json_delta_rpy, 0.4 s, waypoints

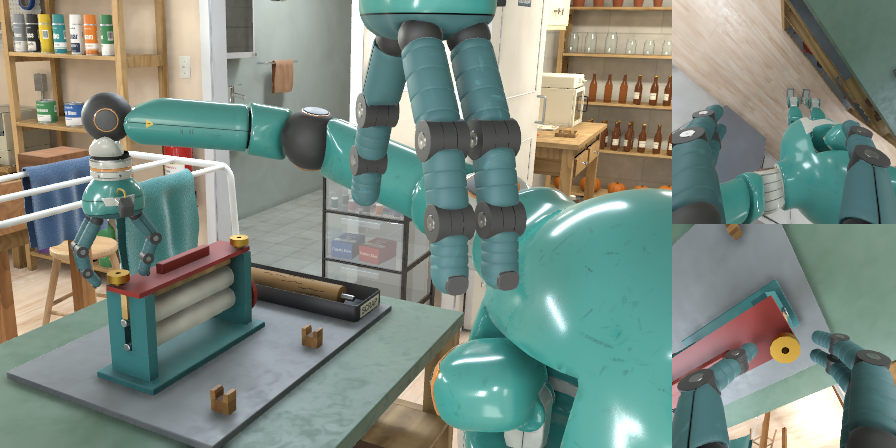R 490 -548 1051, 0 1 -100, 95 31 0, 60, tips 0 -39 145, 12 38 147, -12 37 147. L 316 195 1325, 0 0 -100, 0 -100 0, 126, tips 0 75 145, 12 -74 147, -12 -74 147. Base. Camera 449 521 1416, -26 -93 -27, -96 27 1

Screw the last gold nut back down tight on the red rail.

{"right": {"position": {"x": -4.0, "y": 1.4, "z": 42.0}, "rotation": {"roll": 0.0, "pitch": -0.1, "yaw": 0.5}, "grip": 0.48, "thumb": {"thumb_x": 0.0, "thumb_y": 0.0, "thumb_z": -0.1}, "index": {"index_x": 0.0, "index_y": 0.4, "index_z": 0.0}, "middle": {"middle_x": 0.0, "middle_y": 0.2, "middle_z": 0.0}}, "left": {"position": {"x": -0.1, "y": 0.0, "z": 0.1}}}
